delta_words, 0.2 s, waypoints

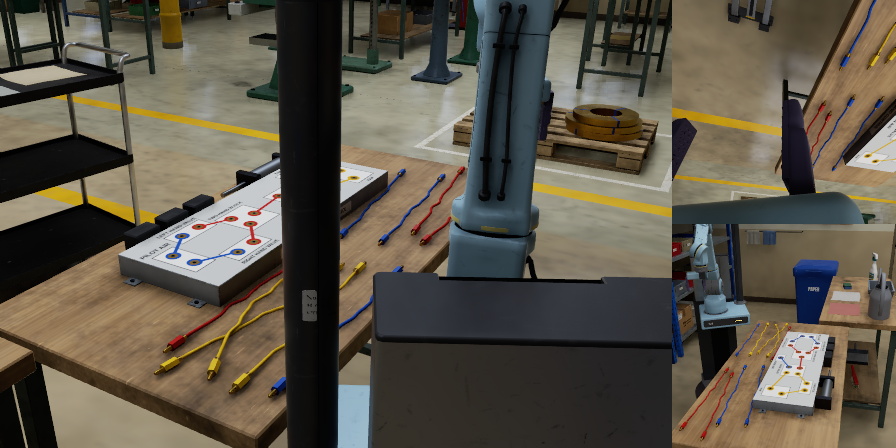R 252 335 1091, 0 100 0, -100 0 3, 72. Base. Camera 685, 0 42 91, 100 -1 0

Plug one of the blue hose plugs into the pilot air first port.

R away 1 B609442634
